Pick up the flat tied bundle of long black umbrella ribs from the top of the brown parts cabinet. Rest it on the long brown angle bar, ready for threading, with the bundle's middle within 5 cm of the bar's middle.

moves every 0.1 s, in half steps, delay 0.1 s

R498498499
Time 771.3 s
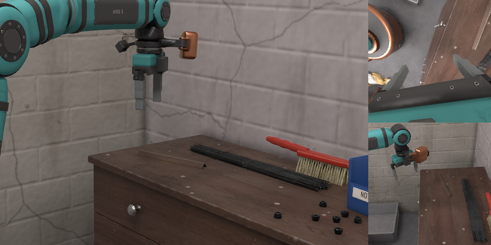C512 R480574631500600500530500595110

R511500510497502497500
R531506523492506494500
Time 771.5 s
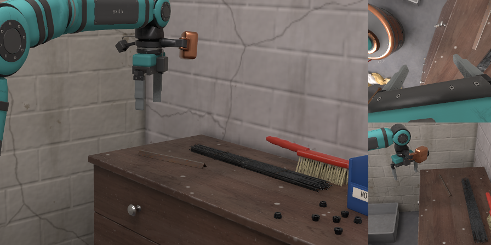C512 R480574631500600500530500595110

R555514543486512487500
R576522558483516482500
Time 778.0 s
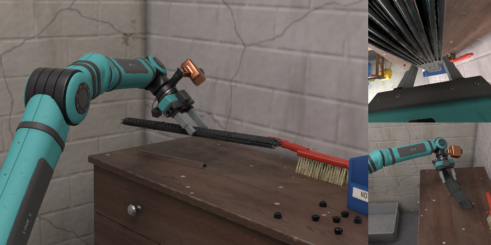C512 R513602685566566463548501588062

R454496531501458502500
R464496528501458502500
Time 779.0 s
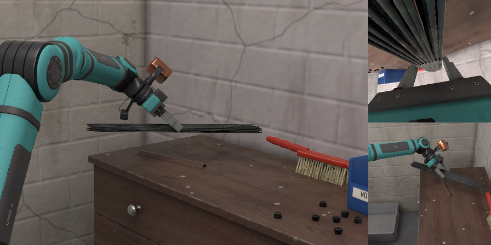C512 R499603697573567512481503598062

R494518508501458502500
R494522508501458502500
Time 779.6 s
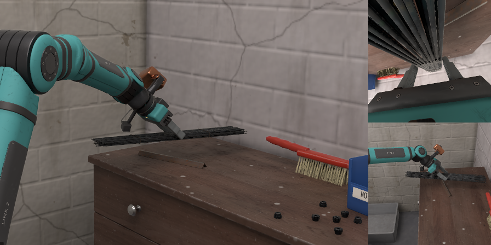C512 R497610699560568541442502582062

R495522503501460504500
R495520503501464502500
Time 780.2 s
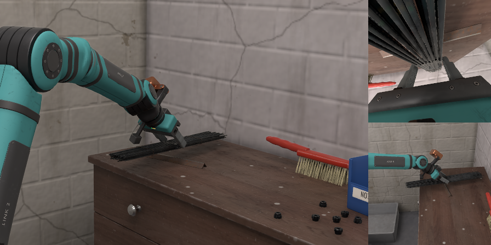C512 R496616700541570559418500558062

R498496499500500500500
hold
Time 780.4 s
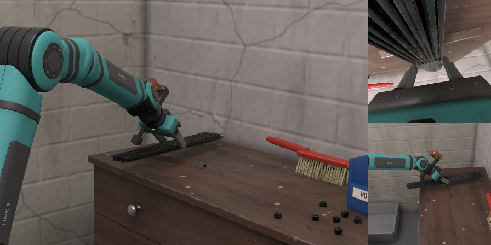C512 R496617701540570560417500556062

hold
R500508500
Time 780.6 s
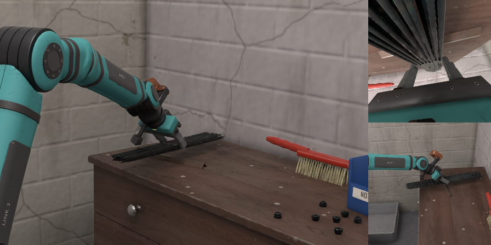C512 R496617701540570559417500556062

R501520502
R501528502
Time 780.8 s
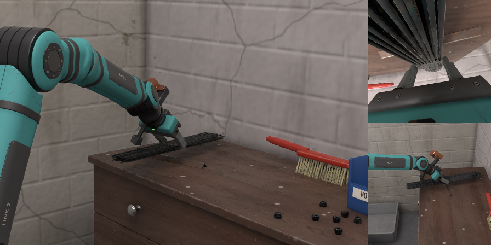C512 R496617701540570559417500556062

R498524501
R498516499
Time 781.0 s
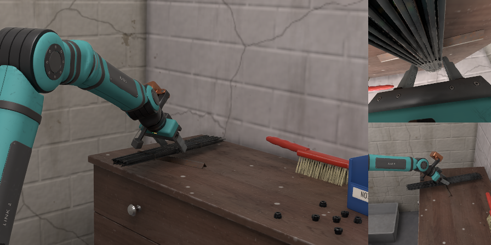C512 R497620701540570559417500556062

R498508499
hold
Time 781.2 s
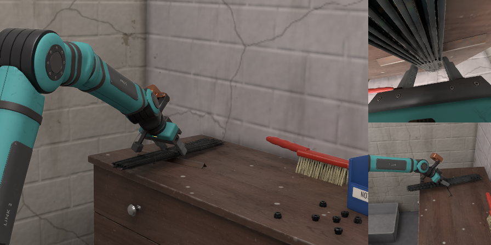C512 R497622701540570559417500556062

R498498499
hold
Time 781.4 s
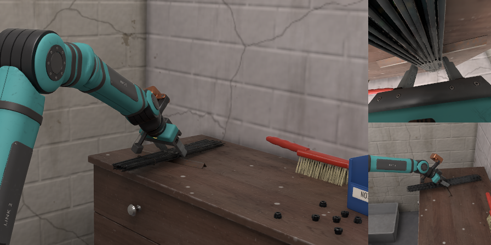C512 R497623701540570559417500556062

hold
R498498499500500500533
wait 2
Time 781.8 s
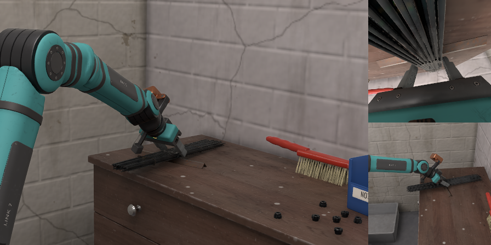C512 R497623701540570559417500556067

hold
R497488497
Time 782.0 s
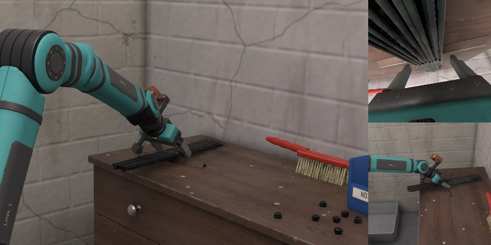C512 R496623701540570559417500556095

R497474495
R490452486
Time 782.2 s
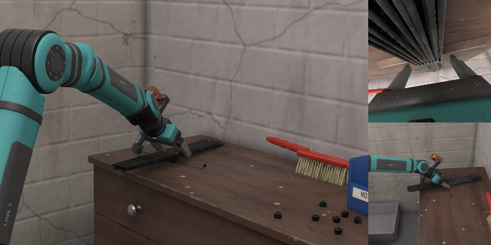C512 R496623701540570559417500556095

R484432477
R475420467
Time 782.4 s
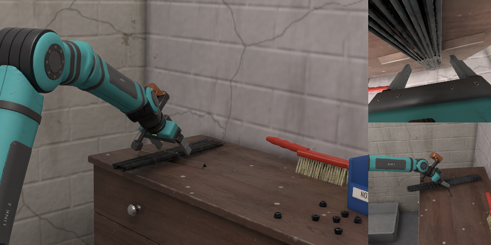C512 R496620700540570559417500556095

R471420460
R471432460
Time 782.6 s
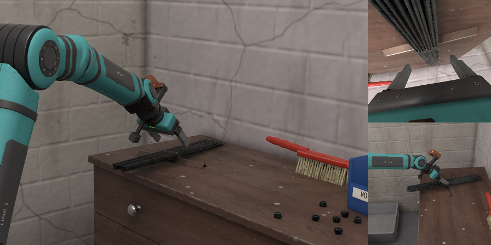C512 R494613697540570559417500556095

R474448466
R481464476
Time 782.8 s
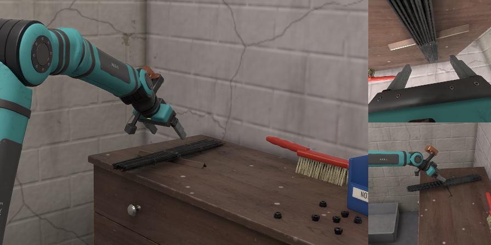C512 R492606694540570559417500556095

hold
R495492495
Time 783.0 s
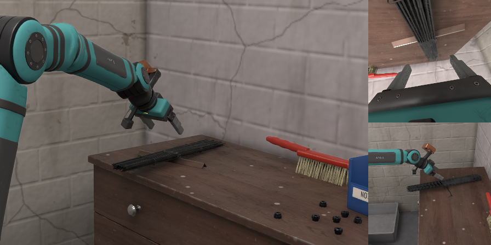C512 R490603691540570559417500556095

hold
hold
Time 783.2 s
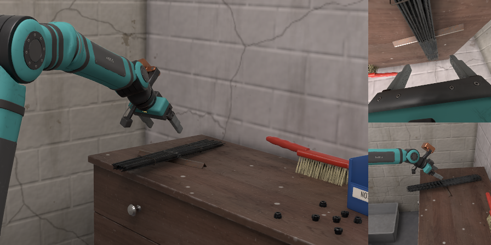C512 R490602691540570559417500556095

hold
hold
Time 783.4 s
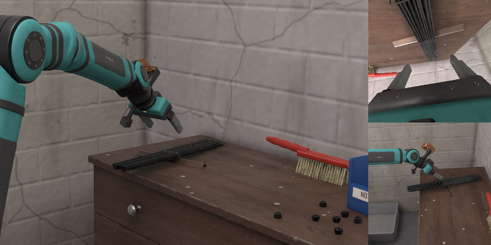C512 R490602691540570559417500556095

hold
hold
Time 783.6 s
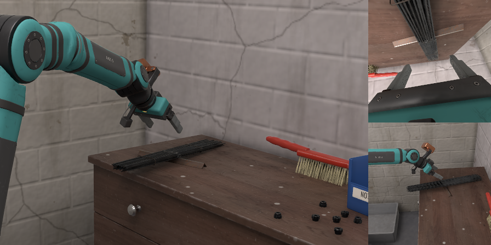C512 R490602691540570559417500556095

hold
hold
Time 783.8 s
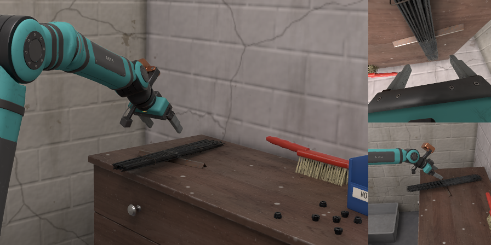C512 R490602691540570559417500556095

done
